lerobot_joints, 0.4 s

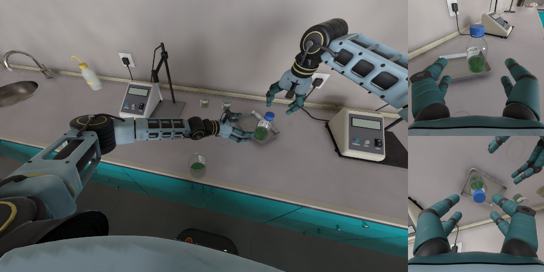R joints 100 31 -90 73 -89 91 151, 593 -168 238, 14 1 -99, 32 95 6, 55, tips 19 -36 131, 19 35 131, -19 35 131, -19 -35 131. L joints 67 32 -96 88 -112 -2 -88, 571 -61 113, 48 -83 -28, -87 -50 -1, 98, tips 19 57 131, 19 -57 131, -19 -57 131, -19 57 131. Torso joints 736. Camera 127 16 579, 60 13 -79, 22 -98 0
{"right_j1.pos": 99.8, "right_j2.pos": 30.8, "right_j3.pos": -90.1, "right_j4.pos": 72.6, "right_j5.pos": -88.5, "right_j6.pos": 90.5, "right_j7.pos": 150.5, "right_grip.pos": 49, "right_thumb_x.pos": 18.6, "right_thumb_y.pos": -35.6, "right_thumb_z.pos": 131.1, "right_index_x.pos": 18.6, "right_index_y.pos": 35.4, "right_index_z.pos": 130.9, "right_middle_x.pos": -18.6, "right_middle_y.pos": 35.5, "right_middle_z.pos": 131.0, "right_ring_x.pos": -18.6, "right_ring_y.pos": -35.5, "right_ring_z.pos": 131.1, "left_j1.pos": 67.5, "left_j2.pos": 32.0, "left_j3.pos": -95.7, "left_j4.pos": 88.0, "left_j5.pos": -111.7, "left_j6.pos": -1.5, "left_j7.pos": -88.2, "left_grip.pos": 88, "left_thumb_x.pos": 18.6, "left_thumb_y.pos": 57.5, "left_thumb_z.pos": 131.4, "left_index_x.pos": 18.6, "left_index_y.pos": -57.2, "left_index_z.pos": 130.9, "left_middle_x.pos": -18.6, "left_middle_y.pos": -57.4, "left_middle_z.pos": 130.9, "left_ring_x.pos": -18.6, "left_ring_y.pos": 57.2, "left_ring_z.pos": 130.8, "t1.pos": 735.9}

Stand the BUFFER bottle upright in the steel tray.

{"right_j1.pos": 100.7, "right_j2.pos": 32.7, "right_j3.pos": -89.5, "right_j4.pos": 75.8, "right_j5.pos": -88.3, "right_j6.pos": 90.8, "right_j7.pos": 150.0, "right_grip.pos": 49, "right_thumb_x.pos": 19.0, "right_thumb_y.pos": -35.7, "right_thumb_z.pos": 131.2, "right_index_x.pos": 18.6, "right_index_y.pos": 35.0, "right_index_z.pos": 130.8, "right_middle_x.pos": -18.6, "right_middle_y.pos": 35.4, "right_middle_z.pos": 130.9, "right_ring_x.pos": -18.6, "right_ring_y.pos": -35.3, "right_ring_z.pos": 131.1, "left_j1.pos": 68.0, "left_j2.pos": 34.9, "left_j3.pos": -95.9, "left_j4.pos": 91.6, "left_j5.pos": -111.8, "left_j6.pos": -1.5, "left_j7.pos": -88.0, "left_grip.pos": 88, "left_thumb_x.pos": 18.6, "left_thumb_y.pos": 57.5, "left_thumb_z.pos": 131.4, "left_index_x.pos": 18.6, "left_index_y.pos": -57.5, "left_index_z.pos": 130.8, "left_middle_x.pos": -18.6, "left_middle_y.pos": -57.4, "left_middle_z.pos": 130.8, "left_ring_x.pos": -18.6, "left_ring_y.pos": 57.5, "left_ring_z.pos": 130.7, "t1.pos": 735.9}
